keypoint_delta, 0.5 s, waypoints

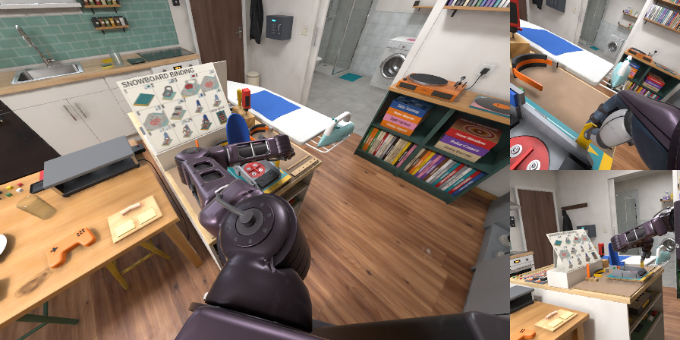R 102 496 551, -22 94 26, 70 -4 71, 0, tips 13 33 104, 18 45 105, 6 44 106, -9 36 47, -18 35 43. Base. Head -78 46. Camera 612, 0 72 69, 100 0 0

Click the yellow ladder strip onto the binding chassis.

R500499500485501485516500516t499488499i501511500m500513499r500499502l500499502 B500500500
